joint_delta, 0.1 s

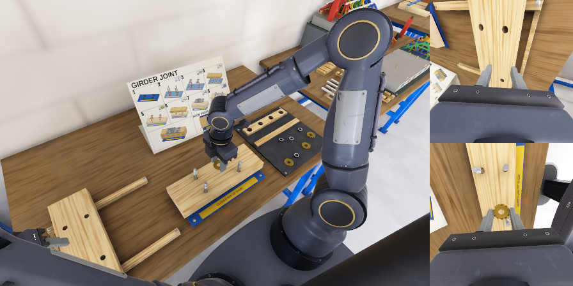R joints -18 28 5 116 -29 47 -46, 378 -95 145, 0 -1 -100, -100 -2 0, 36. L joints 23 33 -23 91 25 58 122, 430 408 98, 12 -42 -90, 5 91 -42, 42. Torso joints 582. Base. Camera 43 192 760, 51 -41 -76, -59 -80 3

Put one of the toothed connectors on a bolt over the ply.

R439539514484506498573464 L500500500500500500500499
